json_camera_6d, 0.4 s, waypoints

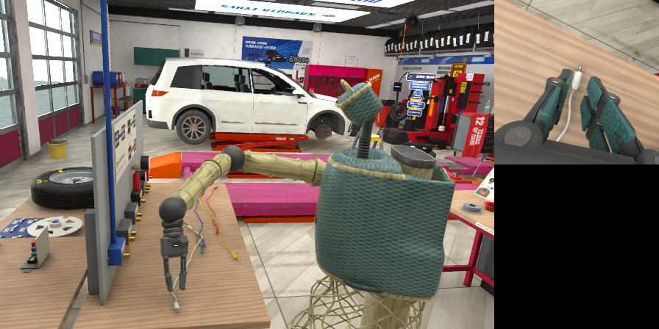R -222 375 1099, 9 98 -20, -95 3 -32, 24. Base. Camera 725, 6 -96 -26
{"arm": {"position": [-0.222, 0.375, 1.099], "rotation": [0.308, -0.216, -0.927, -0.947, 0.025, -0.320], "gripper": 0.024}, "base": [0.000, 0.000, 0.000]}

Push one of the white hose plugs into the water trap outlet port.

{"arm": {"position": [-0.217, 0.395, 1.081], "rotation": [0.298, -0.219, -0.929, -0.951, 0.015, -0.308], "gripper": 0.024}, "base": [0.000, 0.000, 0.000]}
